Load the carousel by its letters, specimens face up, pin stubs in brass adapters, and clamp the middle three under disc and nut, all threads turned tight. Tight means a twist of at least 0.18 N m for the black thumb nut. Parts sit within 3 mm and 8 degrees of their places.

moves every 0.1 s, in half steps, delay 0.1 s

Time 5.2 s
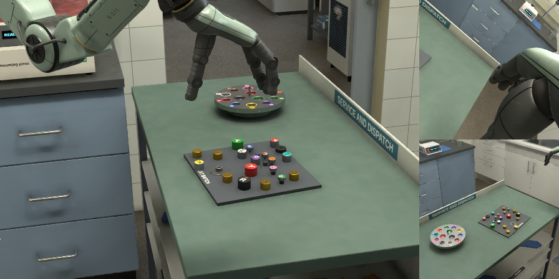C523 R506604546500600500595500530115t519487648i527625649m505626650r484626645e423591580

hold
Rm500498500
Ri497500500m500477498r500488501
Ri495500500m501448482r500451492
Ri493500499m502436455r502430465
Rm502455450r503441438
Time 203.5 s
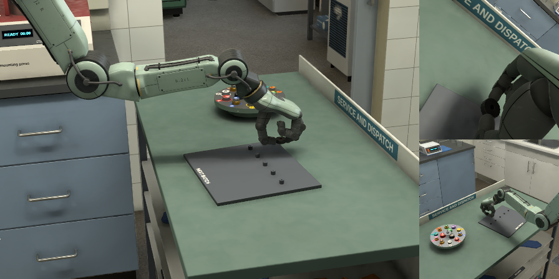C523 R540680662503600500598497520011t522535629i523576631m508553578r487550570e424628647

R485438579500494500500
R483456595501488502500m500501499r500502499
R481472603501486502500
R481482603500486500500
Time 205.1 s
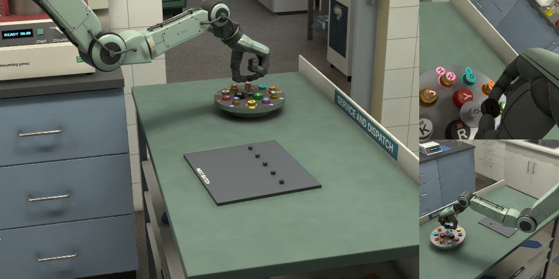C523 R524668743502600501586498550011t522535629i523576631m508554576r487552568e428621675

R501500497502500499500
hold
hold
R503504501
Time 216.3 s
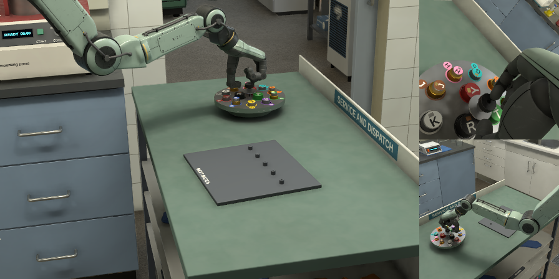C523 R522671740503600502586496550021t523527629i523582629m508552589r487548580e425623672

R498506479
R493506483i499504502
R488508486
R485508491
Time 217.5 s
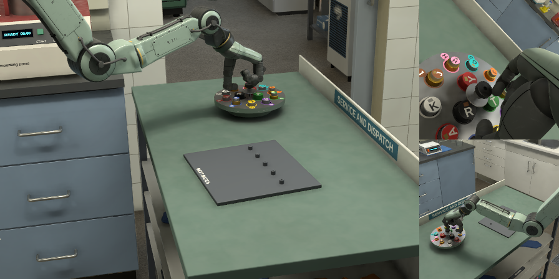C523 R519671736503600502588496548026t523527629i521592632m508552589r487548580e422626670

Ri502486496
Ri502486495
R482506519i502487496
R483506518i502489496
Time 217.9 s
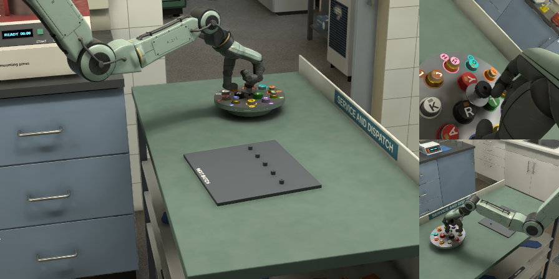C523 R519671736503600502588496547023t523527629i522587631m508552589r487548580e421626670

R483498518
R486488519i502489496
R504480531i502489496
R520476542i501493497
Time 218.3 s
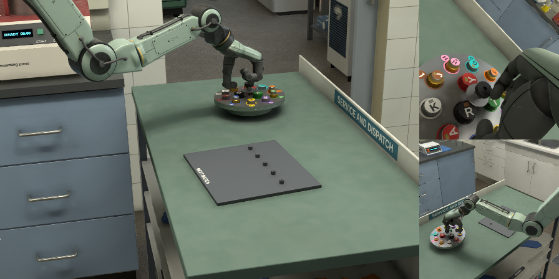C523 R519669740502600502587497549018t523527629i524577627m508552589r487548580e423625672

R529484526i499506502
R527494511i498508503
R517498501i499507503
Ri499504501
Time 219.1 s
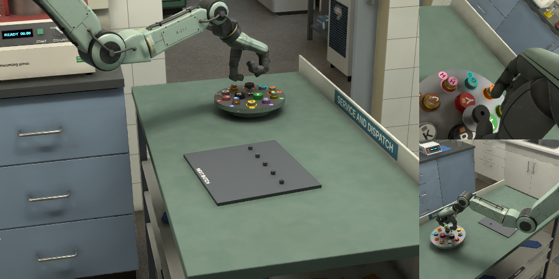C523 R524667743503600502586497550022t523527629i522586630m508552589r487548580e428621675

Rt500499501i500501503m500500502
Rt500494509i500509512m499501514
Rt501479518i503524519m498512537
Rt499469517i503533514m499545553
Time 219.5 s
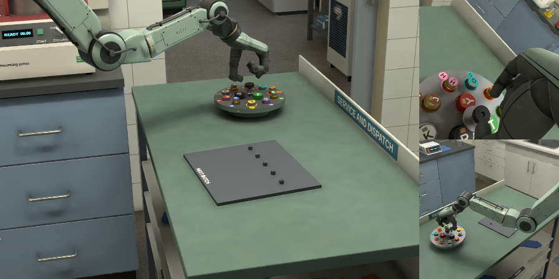C523 R524666744503600502586497550030t523523635i522592640m508552599r487548580e428621675

Rt500468508i506527505m501563544
Rt497481501i507513500m502552520
Ri505504499m502533503
Rt497497499
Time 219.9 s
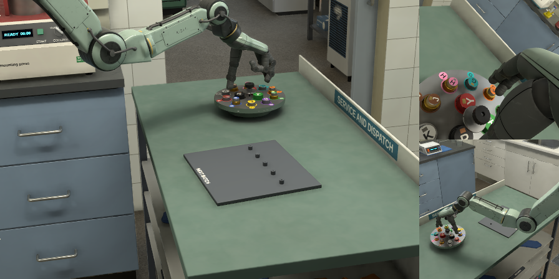C523 R524666744503600502586497550114t521488648i530625649m508618650r487548580e428621675

hold
R500500500500498500500t499503501i501500500m500492500
R500500500500494500500t500508501i501498499m500487500
R500500500500490500500t500511501i500495499m500488500
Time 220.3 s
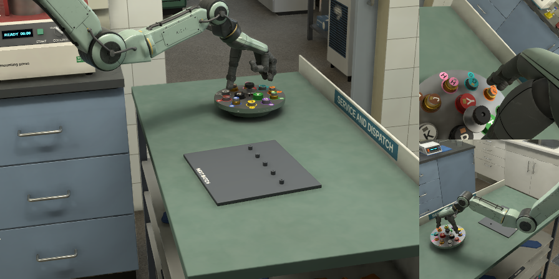C523 R524667744503600502585497552108t519491649i531619651m508617650r487548580e428621675

R500500500500488500500t500511500i500492499m500491500
R500502500500484500500t500510500i500491499m500491500
R500502500500482500500t500510500i500490500m500490500
R499502498500480500500t500511500i500490500m500489500
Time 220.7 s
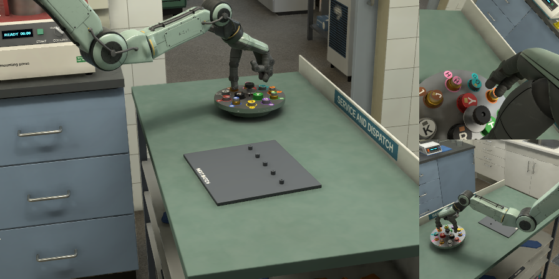C523 R524667744503600502580497560085t520503649i531609650m508606650r487548580e429620674

R499502498501478502500t500511500i500490500m500489500
R500502500503476501500t500510500i500490500m500489500
R500502500502474499500t500510500i500489500m500489500
R502502499500472500500t500510500i500489500m500495500
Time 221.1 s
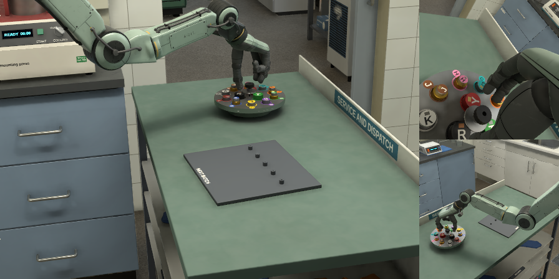C523 R524667744502600503566496575055t520518649i531594650m508590650r487548580e432619673

R502502499500472500500t500509500i500495500m500495500
R500502500500472500500t500502500i500495500
R499502498501472502500t500503500i500496500
R500500500501472502500i500498500
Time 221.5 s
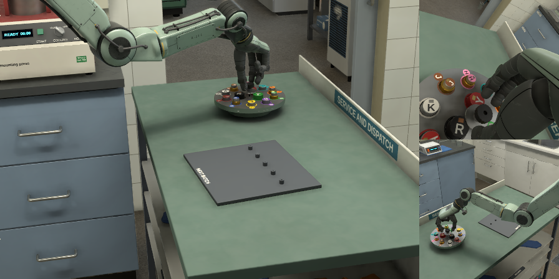C523 R524668744502600503548496588042t520525649i531586650m508585650r487548580e437616673

R500502500500472500500t500507499i500497499m500497499r500500498
R500504500500474500500t500502500i500499500m500499500r500500501
R502502499500474500500r500500501
R500502500500474500500t500498500r500500501
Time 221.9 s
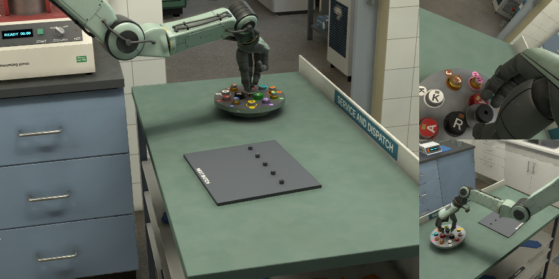C523 R524668743501600503528497596037t520528649i531584650m508584650r487548580e442612673

R500502500500476500500m500501500
R500502500501478502500
R500500500501478502500
R502500499500480500500
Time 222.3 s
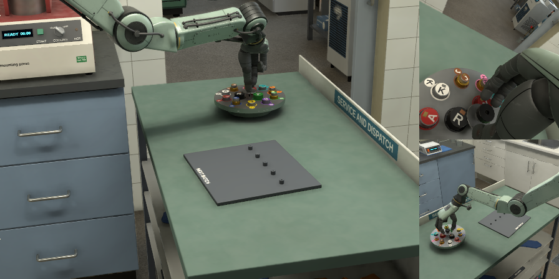C523 R524669744500600504510496599038t519527648i531584650m508585650r487548580e448607674

R500500500500484500500
R500500500500486500500
R500500500500490500500
R500500500500494500500
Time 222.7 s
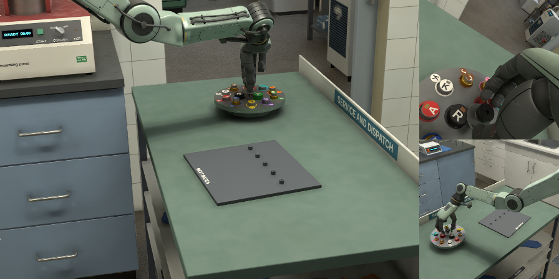C523 R524669744500600504499496600038t519527648i531584650m508585650r487548580e452602675

hold
hold
Rt500501500i500498500m500499500
Rt500505500i500495500m500495500
Ri500495500
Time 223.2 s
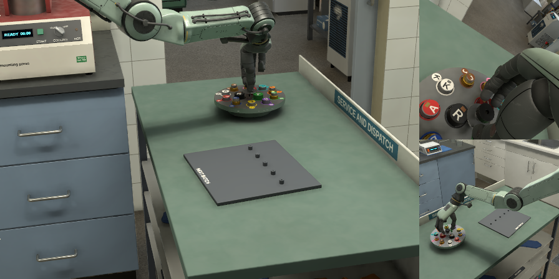C523 R524669744500600504498496600035t520529648i531582650m508583650r487548580e452602676

Rt500504500i500495500m500495500
Rt500504500i500495500m500495500
Ri500495500m500495500
Rt500504500i500495500m500495500
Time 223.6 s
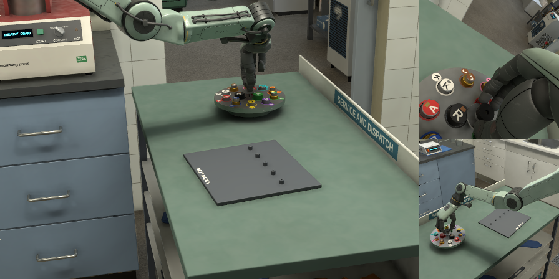C523 R524669744500600504498496600024t520534649i531576650m508577650r487548580e452602676

Rt500499500i500499500m500495500
Rt501513497i499493498m499495498r500500498
Rt503527491i498486495m499489495r500500496
Rt503533488i498484494m499487493
Rt503531488r500500496
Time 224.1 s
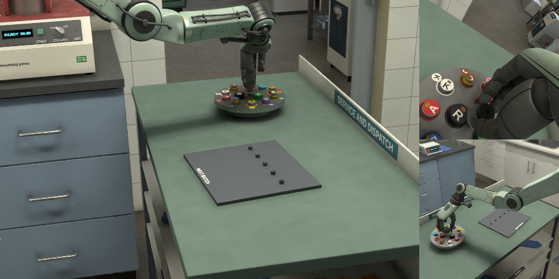C523 R524669744500600504498496600019t520536648i531574650m508574649r487549576e452602676

Rt503531488i497483494m500486494r500500497
Rr500500497
Rt502525491i497486495m500488495r500501497
R500500500500506500500t502527491i497485495m499487495r500501497
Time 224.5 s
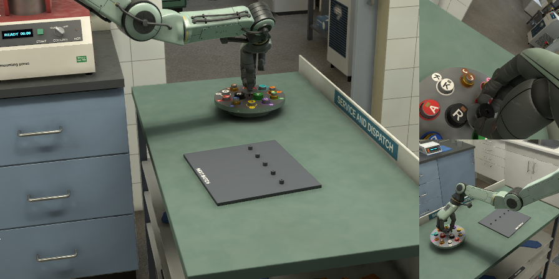C523 R524669744500600504498496600018t520537648i532574650m508574649r487549572e452602676

R500500500500516500500t502531488i497483494m499485493r500501497
R500500500500524500500t503535486i496481493m499484493r500501497
R500500500502528499500
R500500500502532499500t505535486m499483492r500501498
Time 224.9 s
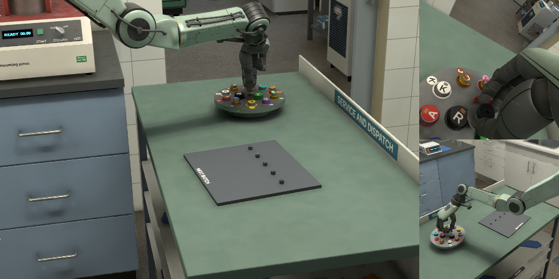C523 R524669744500600504515496599018t518537648i531573650m508574650r487550569e446608674

R500500500500534500500t507536485i497481493r500501499
R500500500500536500500
R503500501500536500500
R500498500500536500500
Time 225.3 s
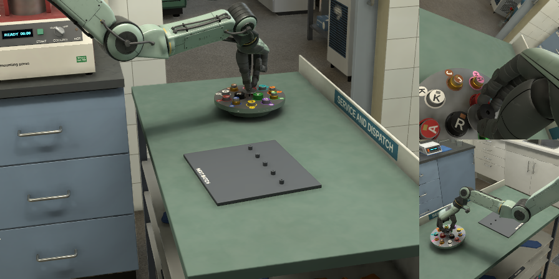C523 R523669744501600504540496591017t516537648i532572649m509575650r487551568e439615673

R500500500499536498500t510537485m498482491
R503500501499536498500
R502498499500536500500
R502500499500536500500t512537485m498481491
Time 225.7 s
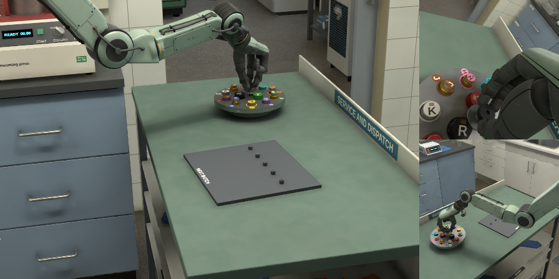C523 R523669744502600504564496577017t515537648i532572650m509575650r487551568e432619673

R502500499499534498500
R502498499499536498500
R502500499500536500500
R502500499500536500500
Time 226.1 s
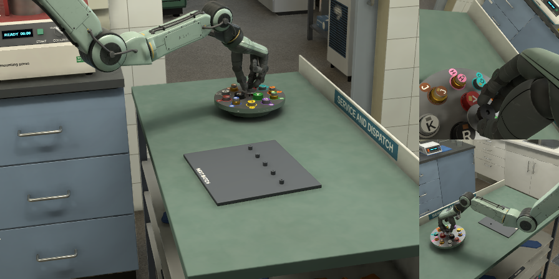C523 R523669744503600503582496557017t516537648i532572650m508574649r487551568e428621674

R502500499500536500500t513537484
R502500499500534500500
R502500499499532498500
R502500499497532499500
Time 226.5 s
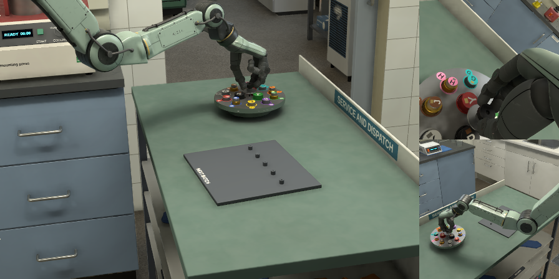C523 R523669744504600502594495535017t516537648i532572650m508574649r487551568e426621677

R502500499498532501500
R502500499500530500500t514537484
R502500499500528500500
R502500499500528500500
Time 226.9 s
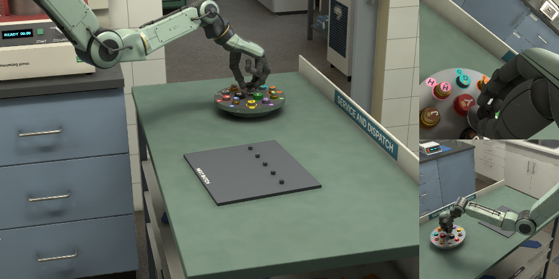C523 R523669744504600501599496514017t515537648i532571649m508575649r487551568e426620680

R502500499498526501500t516537484
R502500499498520501500
R502500499500512500500
R501500497500510500500t517538484i495483493
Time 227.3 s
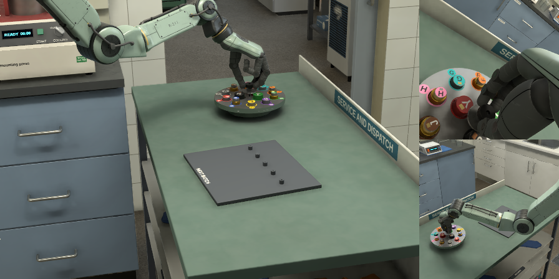C523 R524669744504600500600496500017t515537648i532571649m508575649r487551568e426619683

R501500497500510500500
R502500499498510501500
R501500497498510501500t519538483
R501500497500510500500
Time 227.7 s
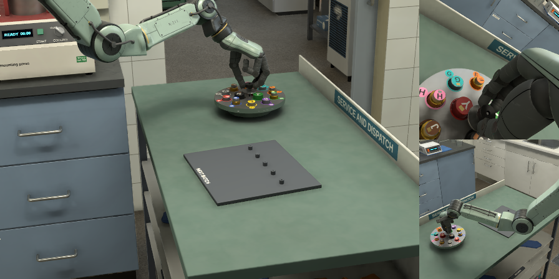C523 R524669744504600500600496494017t515537648i530572649m508575649r487551568e427618684

R501500497500508500500
R501500497500508500500
R501500497498510501500
R501500497498510501500
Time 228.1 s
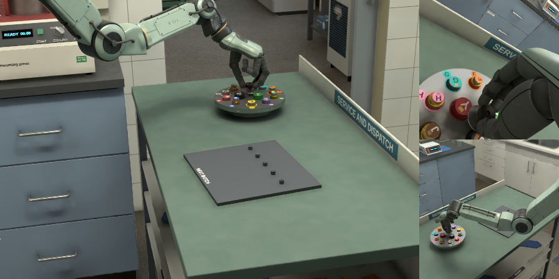C523 R524669744505600500599495490017t516537648i530572650m508574649r487551568e427617685

R499500498500510500500
R499500498500514500500
R501500497500518500500
R501500497500518500500
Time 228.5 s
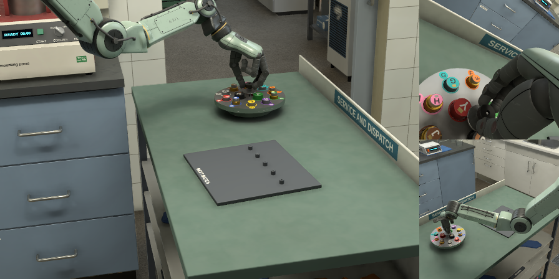C523 R524669744505600500598495481018t517536648i530572650m508574649r487551568e428616687

R502500499498518501500
R502500499498518501500t518538483
R501500497500516500500
R499500498500512500500
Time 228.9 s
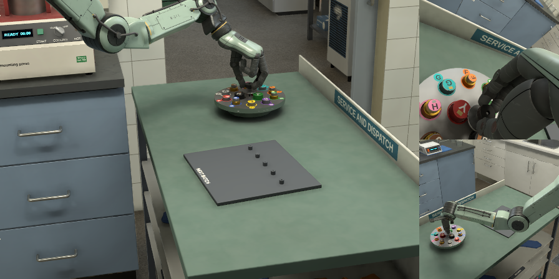C523 R524669744504600499596495471018t517537648i530572650m508574649r487551568e429613690

R499500498500508500500
R501500497500508500500t520539483
hold
R499500498500506500500
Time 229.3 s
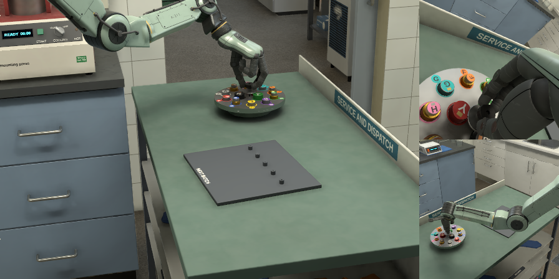C523 R524669744504600499595495468018t517537648i530572650m508574649r487551568e429613690

R499500498500508500500
hold
hold
hold
hold
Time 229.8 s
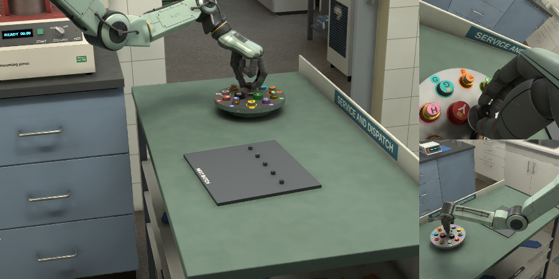C523 R524669744504600499594495466018t517537648i530572650m508574649r487551568e430612691

hold
Rt511520494i498490497m500490496
Rt499500500i500499500m500499500
Rt500499500i500501500m500501500
hold
R499500498t503500500i499501500
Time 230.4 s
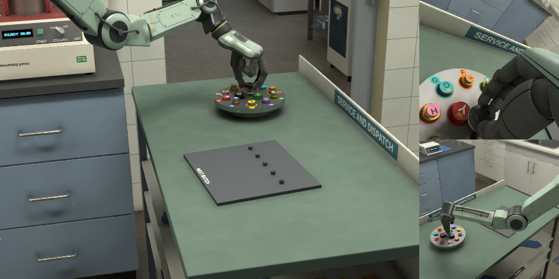C523 R524669744504600499594495465022t514534648i531573650m508577650r487551568e430612691

Rt503499500i499502500m500500499
Rt503495500i499506500m499504500r500500501
Rt504492500i500511500m500509500r500498506
Ri501513500m500509500r500497508
